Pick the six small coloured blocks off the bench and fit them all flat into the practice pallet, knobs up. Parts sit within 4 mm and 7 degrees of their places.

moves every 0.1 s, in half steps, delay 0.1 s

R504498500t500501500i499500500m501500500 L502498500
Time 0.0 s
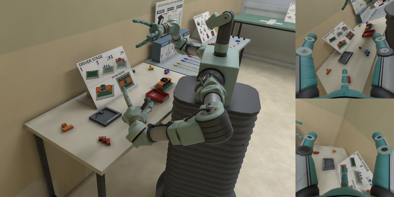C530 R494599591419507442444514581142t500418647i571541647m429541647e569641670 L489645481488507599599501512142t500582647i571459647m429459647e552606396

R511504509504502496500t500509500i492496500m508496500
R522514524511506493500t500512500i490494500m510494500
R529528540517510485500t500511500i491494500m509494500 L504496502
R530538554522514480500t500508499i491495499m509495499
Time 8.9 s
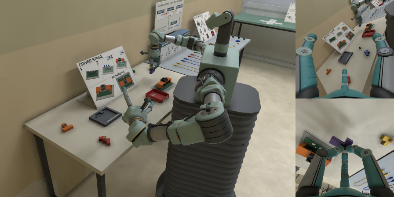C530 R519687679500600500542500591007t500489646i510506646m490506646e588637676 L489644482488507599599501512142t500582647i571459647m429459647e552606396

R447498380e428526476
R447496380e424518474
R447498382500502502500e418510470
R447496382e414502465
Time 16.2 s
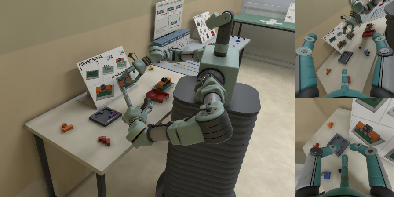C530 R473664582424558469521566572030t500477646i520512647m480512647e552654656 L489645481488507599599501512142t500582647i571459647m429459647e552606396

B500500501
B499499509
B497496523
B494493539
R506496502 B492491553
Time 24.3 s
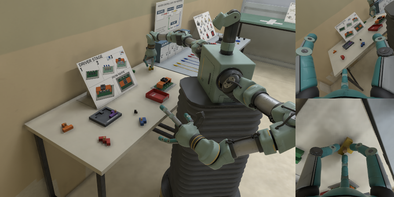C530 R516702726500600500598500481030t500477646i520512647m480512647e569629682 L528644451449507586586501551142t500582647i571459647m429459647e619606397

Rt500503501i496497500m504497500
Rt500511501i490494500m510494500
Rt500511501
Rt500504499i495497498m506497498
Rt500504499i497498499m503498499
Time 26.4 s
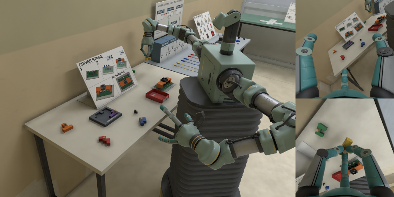C530 R506672703500600501597500475007t500488646i510506646m490506646e573622683 L528644451449507586586501551142t500582647i571459647m429459647e619606397

R453498380498508500500
R451498380500508500500e449514488
R451496380498508500500e443514484
R451498380498508500500e435514479
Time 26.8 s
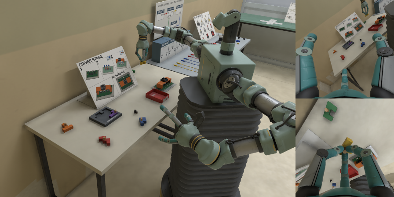C530 R497672681500600501595500470007t500488646i510506646m490506646e567625682 L528644451449507586586501551142t500582647i571459647m429459647e619606397

R451498380498508500500
R451498382500508500500
R451496382500508502500
R453498382500508502500
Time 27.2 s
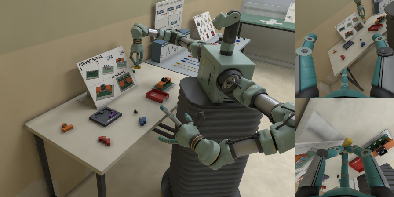C530 R488672659500600500594500465007t500488646i510506646m490506646e554628677 L528644451449507586586501551142t500582647i571459647m429459647e619606397

R453498380498508500500
R453498380498508500500e412504443
R451498382498508500500e413496437
R451496382500508502500e417494433
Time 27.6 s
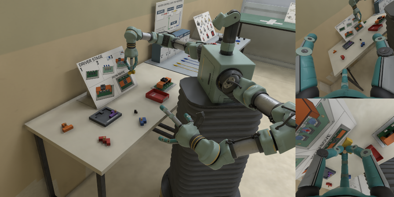C530 R479672636500600500592500460007t500488646i510506646m490506646e539630668 L528644451449507586586501551142t500582647i571459647m429459647e620606398

R451496382500508502500e419496428
R453498382500508502500e420490422
R453498382500508500500
R453498382500508500500
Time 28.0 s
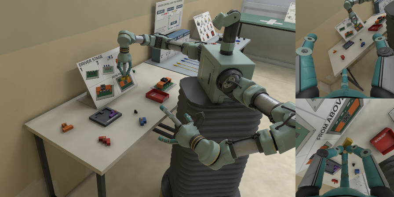C530 R469672614500600500590500456007t500488646i510506646m490506646e524629655 L528645451449507586586501551142t500582647i571459647m429459647e620606397

R451496382498508500500
R451496384498508502500e438490399
R453498384500508502500e442488391
R453498384500508502500
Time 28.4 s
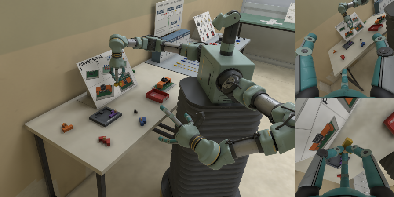C530 R459672589500600500587500450007t500488646i510506646m490506646e509627633 L528644451449507586586501551142t500582647i571459647m429459647e620606397

R453502382500508502500
R453510384500508502500
R456526390500506502500e470502373
R459546403498506502500e479514380
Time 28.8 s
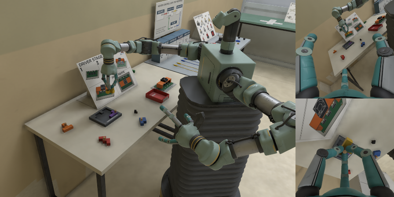C530 R449673567500600500584500446007t500488646i510506646m490506646e501626610 L528645451449507586586501551142t500582647i571459647m429459647e619606397

R469568427i492497496
R481576454
R492568479500502502500
R498550494
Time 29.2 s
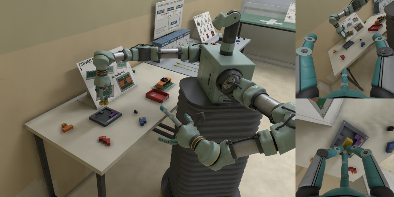C530 R444684554500600500583500444007t500488646i510506646m490506646e500630598 L528645451449507586586501551142t500582647i571459647m429459647e620606398

R502524500
hold
hold
R502498502
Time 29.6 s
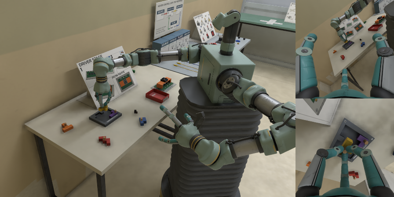C530 R444691553500600500582500443007t500488646i510506646m490506646e500634596 L528644451449507586586501551142t500582647i571459647m429459647e620606398

hold
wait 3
R504496504
R506496506i493496496m509497495
hold
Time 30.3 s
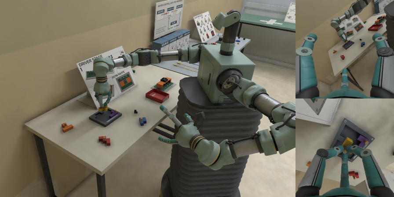C530 R443691553499600500582500443007t500488646i510506646m490506646e500634596 L528645451449507586586501551142t500582647i571459647m429459647e620606398

hold
hold
R504506502500502498500
R506514502500504498500
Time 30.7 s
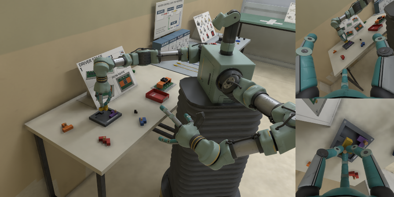C530 R444691553499600500582500443007t500488646i510506646m491506646e500634597 L528645451449507586586501551142t500582647i571459647m429459647e620606398

R506522502
R504522502
R502522502
R502518502
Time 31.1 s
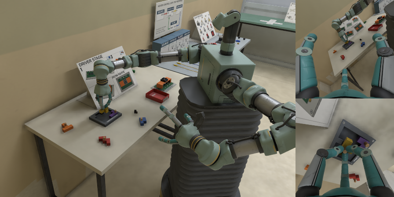C530 R444695553500600500581500442007t500488646i510506646m491506646e501636596 L528645451449507586586501551142t500582647i571459647m429459647e620606398

R504516502m508496496
R504516502
R504514502
R502512504
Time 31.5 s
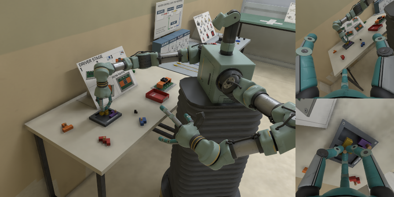C530 R444699553500600500581500442007t500488646i510506646m490506646e501639596 L528645451449507586586501551142t500582647i571459647m429459647e620606398

R502508502
hold
R504500502
hold
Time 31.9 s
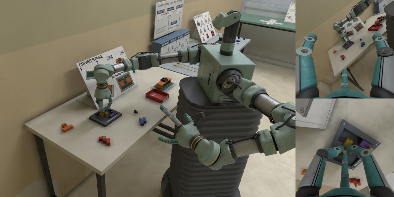C530 R444701553500600500581500442007t500488646i510506646m490506646e501640595 L528645451449507586586501551142t500582647i571459647m429459647e620606398

hold
R502498502
hold
hold
